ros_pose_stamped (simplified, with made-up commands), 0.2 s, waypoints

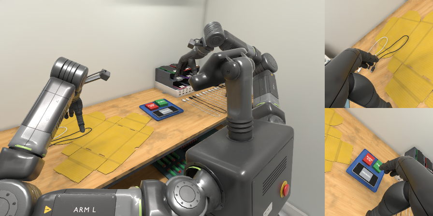R 463 -199 1091, 0 0 -100, 100 0 0, 96, tips 15 -12 123, 21 106 124, 4 106 125, -13 107 122, -28 104 102. L 513 291 1026, 0 0 -100, -100 0 0, 96, tips 15 12 123, 21 -106 124, 4 -106 125, -13 -107 122, -28 -104 102. Base. Camera -96 448 1384, 65 -59 -47, -66 -75 3
right_pose: {position: {x: 0.4631, y: -0.1986, z: 1.0912}, orientation: {x: -0.707, y: -0.707, z: 0.001, w: 0.000}}
right_gripper: {position: 0.0960}
right_thumb: {thumb_x: 0.0149, thumb_y: -0.0120, thumb_z: 0.1231}
right_index: {index_x: 0.0211, index_y: 0.1056, index_z: 0.1242}
right_middle: {middle_x: 0.0039, middle_y: 0.1063, middle_z: 0.1253}
right_ring: {ring_x: -0.0125, ring_y: 0.1067, ring_z: 0.1216}
right_little: {little_x: -0.0281, little_y: 0.1043, little_z: 0.1022}
left_pose: {position: {x: 0.5127, y: 0.2908, z: 1.0264}, orientation: {x: 0.707, y: -0.707, z: 0.000, w: 0.002}}
left_gripper: {position: 0.0960}
left_thumb: {thumb_x: 0.0151, thumb_y: 0.0120, thumb_z: 0.1231}
left_index: {index_x: 0.0211, index_y: -0.1057, index_z: 0.1242}
left_middle: {middle_x: 0.0040, middle_y: -0.1062, middle_z: 0.1253}
left_ring: {ring_x: -0.0125, ring_y: -0.1069, ring_z: 0.1215}
left_little: {little_x: -0.0281, little_y: -0.1044, little_z: 0.1022}
base: {forward: 0.0000, left: 0.0000, turn_left: 0.000}

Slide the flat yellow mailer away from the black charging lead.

right_pose: {position: {x: 0.4629, y: -0.1982, z: 1.0913}, orientation: {x: -0.707, y: -0.707, z: 0.001, w: 0.001}}
left_pose: {position: {x: 0.5126, y: 0.2910, z: 1.0263}, orientation: {x: 0.707, y: -0.707, z: -0.001, w: 0.002}}
base: {forward: 0.0069, left: 0.0334, turn_left: -0.006}
